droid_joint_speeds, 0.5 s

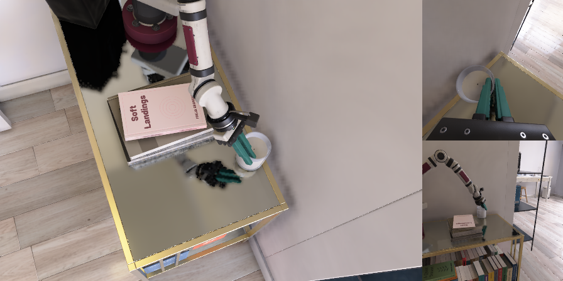R joints -44 46 97 73 27 64, 332 451 721, 10 63 -77, 99 -15 0, 7. Camera 713 409 1600, -40 -7 -91, -39 92 10

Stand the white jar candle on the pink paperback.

[0.00, -0.20, 0.00, -0.46, 0.07, 0.47, 0.99]
